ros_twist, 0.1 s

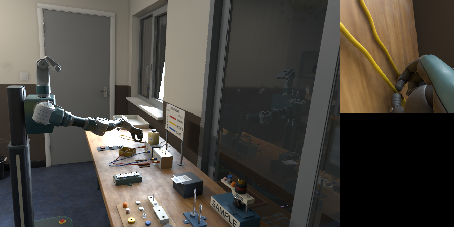R 711 121 14, 25 -50 -83, 89 46 -1, 0, tips 18 36 107, 19 55 108, 6 44 66, -10 41 59, -21 40 53. Base. Camera 170 -1677 653, 40 90 -20, 92 -39 5

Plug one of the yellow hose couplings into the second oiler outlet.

twist: {linear: {x: -0.003, y: 0.001, z: 0.048}, angular: {x: -0.12, y: -0.06, z: 0.00}}
gripper: {position: 0.001}
thumb: {thumb_x: 0.000, thumb_y: 0.015, thumb_z: -0.010}
index: {index_x: -0.002, index_y: -0.010, index_z: -0.009}
middle: {middle_x: 0.000, middle_y: 0.000, middle_z: 0.000}
ring: {ring_x: 0.000, ring_y: 0.000, ring_z: 0.000}
little: {little_x: -0.006, little_y: 0.010, little_z: 0.005}
cmd_vel: {linear: {x: 0.000, y: 0.000}, angular: {z: 0.00}}
